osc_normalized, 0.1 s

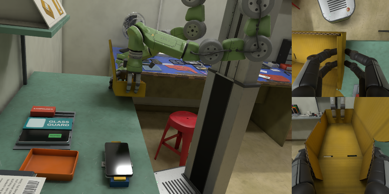R 379 -247 870, 26 92 -30, 96 -27 0, 126, tips 18 -79 144, 18 77 145, -18 78 145, -18 -78 144. L 427 -53 927, 0 0 -100, 28 96 0, 12, tips 18 17 144, 18 -11 142, -18 -11 142, -18 17 144. Base. Camera 869 924 1336, -44 -82 -38, -90 42 13

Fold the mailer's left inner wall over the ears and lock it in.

[0.000, 0.000, 0.000, 0.000, 0.000, 0.000, -1.00, 0.000, 0.000, 0.000, 0.000, 0.000, 0.000, 0.000, 0.000, 0.000, 0.000, 0.000, 0.000, 0.003, 0.000, -0.018, 0.000, 0.000, 0.000, 0.89, 0.000, -0.035, -0.011, 0.000, 0.048, -0.017, 0.000, 0.046, -0.018, 0.000, -0.063, -0.025, 0.000, 0.000, 0.000]
